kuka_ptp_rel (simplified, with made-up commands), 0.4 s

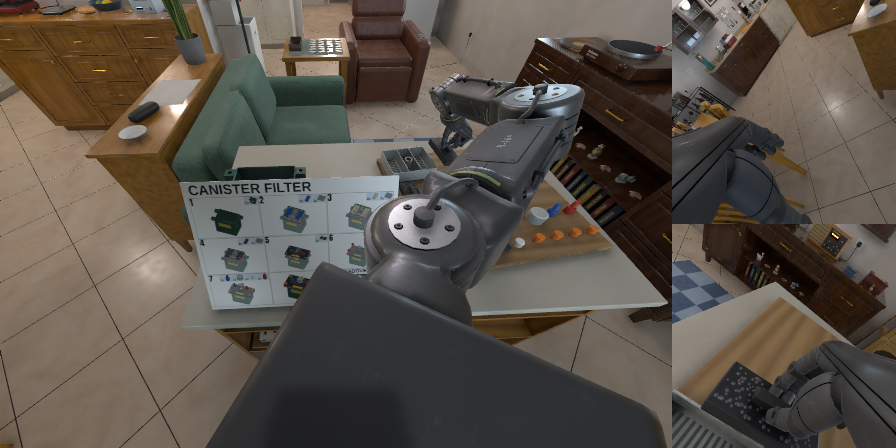R joints 81 113 -103 61 69 -67 104, 78 -832 948, 17 -8 -98, -80 -60 -9, 7, tips 12 29 105, 20 48 106, 5 49 105, -8 34 48, -18 35 43. L joints -20 136 38 104 109 -59 44, 514 242 1244, 0 0 -100, -100 0 0, 81, tips 13 10 103, 18 -89 104, 3 -90 105, -11 -90 102, -24 -88 86. Torso joints 740. Base. Head -63 52. Camera 85 -69 1404, 28 -55 -78, -89 -45 0

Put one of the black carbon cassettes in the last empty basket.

R: PTP_REL {A1 0.94, A2 -6.54, A3 -4.04, A4 -5.44, A5 3.64, A6 2.43, A7 1.58}
R: GRIP(0.0)
R: SET_thumb({thumb_x 1.3, thumb_y -0.6, thumb_z 0.6})
R: SET_ring({ring_x -0.9, ring_y 0.9, ring_z -0.9})
R: SET_little({little_x -0.5, little_y 1.7, little_z -0.5})
L: PTP_REL {A1 0.14, A2 -0.12, A3 -0.04, A4 0.13, A5 -0.03, A6 -0.04, A7 0.02}
